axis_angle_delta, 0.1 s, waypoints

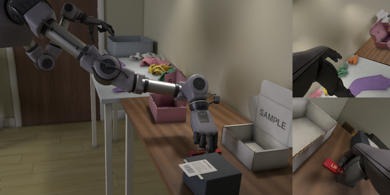R 417 -757 15, 0 0 -100, -42 -91 0, 19, tips 15 28 124, 22 63 125, 5 62 125, -11 40 59, -27 38 54. L 538 141 274, 30 -27 -91, -68 61 -41, 96, tips 15 12 123, 26 -105 124, 5 -107 125, -11 -40 66, -27 -37 59. Base. Camera -304 -1340 508, 58 75 -32, 79 -61 3

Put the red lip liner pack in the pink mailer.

right position: 0.0 0.1 0.0; gripper: 0.5; thumb: 0.1 1.2 -0.3; index: -0.1 -0.6 -0.2; middle: 0.0 -0.6 -0.2; ring: 0.0 0.1 -0.2; little: 0.0 0.1 -0.2
left position: 0.1 0.0 -0.1; rotation: 0.14 0.38 -0.91 0.4; thumb: 0.0 0.0 0.0; index: 0.0 0.0 0.0; middle: 0.0 0.0 0.1; ring: 0.0 -0.1 -0.1; little: 0.0 0.0 -0.1
base: 0.0 0.0 0.0
